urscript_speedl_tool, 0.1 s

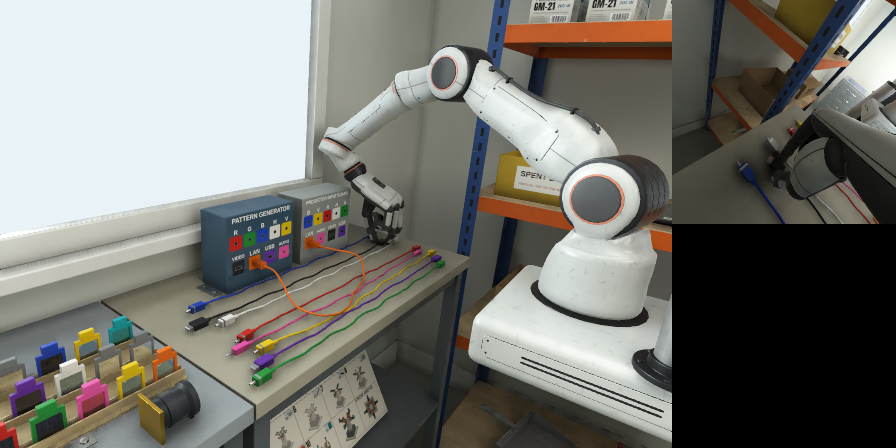R 153 406 1191, 2 100 6, 95 -1 -30, 5, tips 21 47 177, 22 86 179, 9 62 105, -14 57 94, -30 55 84. Base. Camera 427, 2 30 95, 100 -6 0

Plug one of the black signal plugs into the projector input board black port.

speedl(in_tool([0.000, 0.000, 0.000, 0.00, 0.00, 0.00]), a=5)
rq_move(255)
set_thumb([0.007, 0.061, -0.023])
set_index([0.015, -0.061, -0.027])
set_middle([0.000, 0.000, 0.000])
set_ring([0.000, 0.000, 0.000])
set_little([0.000, 0.000, 0.000])
set_base([0.000, 0.000, 0.00])
